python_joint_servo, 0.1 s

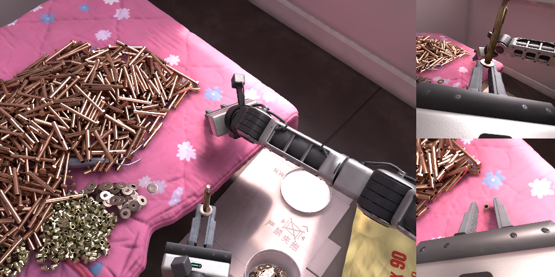R joints 47 20 -31 42 7 -40 40, 696 -358 21, 70 -26 -67, -34 -94 0, 30. L joints 22 15 -49 94 64 -10 -37, 489 -98 157, 57 -82 0, -82 -57 0, 12. Torso joints 26. Camera 238 197 972, 37 -42 -83, -72 -69 3
right.servo_j([0.815, 0.351, -0.549, 0.738, 0.130, -0.702, 0.690])
right.gripper.move(0.030)
left.servo_j([0.389, 0.254, -0.848, 1.645, 1.118, -0.181, -0.650])
left.gripper.move(0.012)
torso.move(0.026)

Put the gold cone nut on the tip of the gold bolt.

right.servo_j([0.826, 0.340, -0.550, 0.697, 0.127, -0.675, 0.687])
left.servo_j([0.389, 0.254, -0.849, 1.646, 1.120, -0.180, -0.651])
left.gripper.move(0.000)
